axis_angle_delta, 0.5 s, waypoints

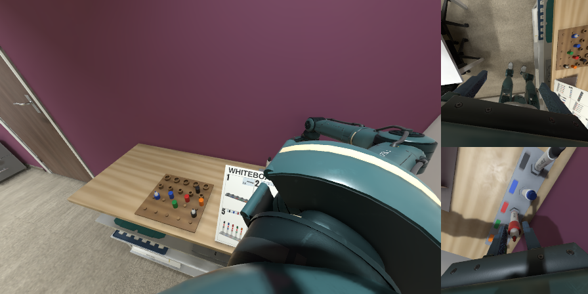R 111 -741 136, 0 0 -100, 87 -49 0, 34. L 393 140 443, 0 0 -100, 0 -100 0, 110. Base. Head -52 36. Camera 83 -69 628, 50 -64 -59, -79 -62 0

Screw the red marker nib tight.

right position: 0.0 0.0 0.0; rotation: 0.01 -0.01 -1.00 6.7; gripper: 2.0
left position: 0.0 0.0 0.0
base: 0.0 0.0 0.0
